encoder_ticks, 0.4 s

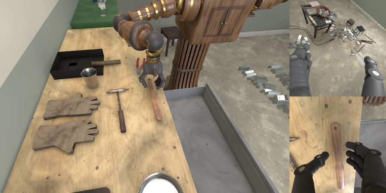R joints 5 76 116 -101 100 115, 430 -467 214, 1 0 -100, -1 100 0, 41, tips 0 -31 144, 23 27 146, 0 28 146, -23 28 146. L joints 41 95 111 -117 101 -27, 453 627 584, 54 56 -63, 79 -60 15, 126, tips 0 76 145, 23 -74 147, 0 -74 147, -23 -74 147. Torso joints 710. Camera 958 -592 745, -65 11 -76, 16 99 1
2104,2911,3368,898,3184,3359,41,0,-31,144,23,27,146,0,28,146,-23,28,146,2519,3127,3316,716,3194,1736,126,0,76,145,23,-74,147,0,-74,147,-23,-74,147,710

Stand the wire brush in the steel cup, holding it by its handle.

2091,2891,3361,876,3180,3341,31,0,-26,144,23,24,146,0,25,146,-23,25,146,2517,3129,3317,717,3193,1737,126,0,76,145,23,-74,147,0,-74,147,-23,-74,147,710
